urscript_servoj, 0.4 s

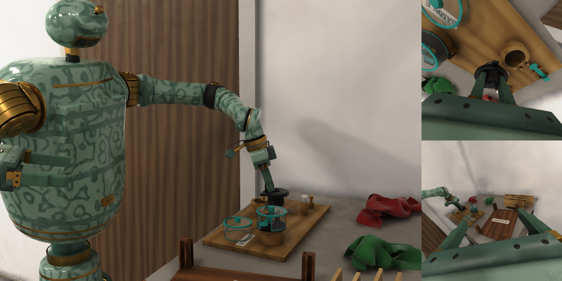R joints -43 36 68 139 -74 61 -60, 318 -367 319, 79 58 -20, 58 -81 -4, 110. L joints 88 49 -92 102 92 -91 101, 546 262 125, 30 8 -95, -30 95 -1, 27. Torso joints 324. Base. Camera 891 -1030 544, -37 90 -20, 93 38 -2
servoj([-0.7587, 0.6271, 1.1932, 2.4346, -1.2999, 1.0700, -1.0430]) # right
rq_move(0) # right
servoj([1.5404, 0.8509, -1.6100, 1.7765, 1.6013, -1.5901, 1.7693]) # left
rq_move(193) # left
set_torso([0.324])
set_base([0.000, 0.000, 0.0000])

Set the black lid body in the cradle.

servoj([-0.7593, 0.6270, 1.1935, 2.4353, -1.3006, 1.0694, -1.0420]) # right
servoj([1.4823, 0.9997, -1.5137, 1.8145, 1.6631, -1.4242, 0.9908]) # left
rq_move(214) # left
set_base([0.000, 0.000, 0.0001])
